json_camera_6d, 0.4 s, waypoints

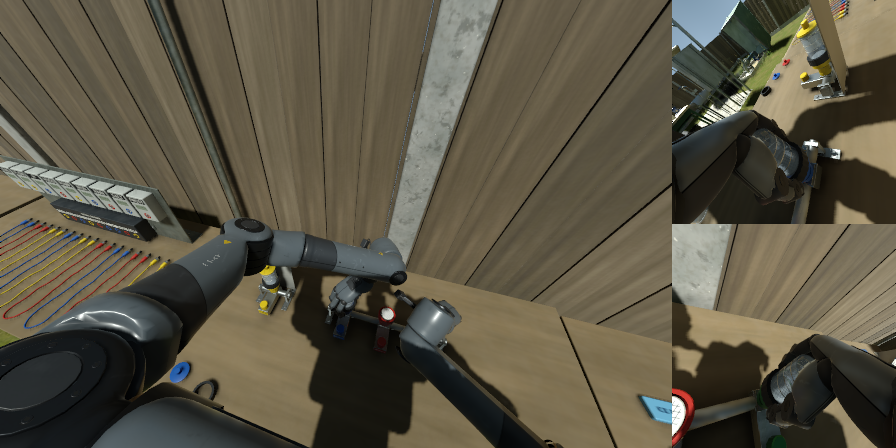R 280 291 655, -1 72 70, 86 -36 37, 53, tips 15 11 123, 27 80 125, 6 82 125, -15 76 121. L 33 245 711, 2 74 68, 89 -31 32, 53, tips 19 -11 124, 27 -81 125, 6 -80 124, -15 -76 121. Base. Camera 777, 0 -73 -68
{"right": {"position": [0.280, 0.291, 0.655], "rotation": [-0.516, -0.598, 0.613, 0.857, -0.355, 0.374], "gripper": 0.053, "thumb": [0.015, 0.011, 0.123], "index": [0.027, 0.080, 0.125], "middle": [0.006, 0.082, 0.125], "ring": [-0.015, 0.076, 0.121]}, "left": {"position": [0.033, 0.245, 0.711], "rotation": [-0.447, -0.599, 0.664, 0.894, -0.314, 0.320], "gripper": 0.053, "thumb": [0.019, -0.011, 0.124], "index": [0.027, -0.081, 0.125], "middle": [0.006, -0.080, 0.124], "ring": [-0.015, -0.076, 0.121]}, "base": [0.000, 0.000, 0.000]}

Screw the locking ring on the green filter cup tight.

{"right": {"position": [0.280, 0.291, 0.655], "rotation": [-0.514, -0.600, 0.613, 0.858, -0.352, 0.374], "gripper": 0.038, "thumb": [0.017, 0.029, 0.121], "index": [0.027, 0.074, 0.124], "middle": [0.006, 0.076, 0.124], "ring": [-0.015, 0.076, 0.121]}, "left": {"position": [0.033, 0.245, 0.712], "rotation": [-0.447, -0.599, 0.665, 0.894, -0.314, 0.319], "gripper": 0.038, "thumb": [0.020, -0.029, 0.122], "index": [0.026, -0.072, 0.124], "middle": [0.006, -0.077, 0.123], "ring": [-0.015, -0.075, 0.121]}, "base": [0.000, 0.000, 0.000]}
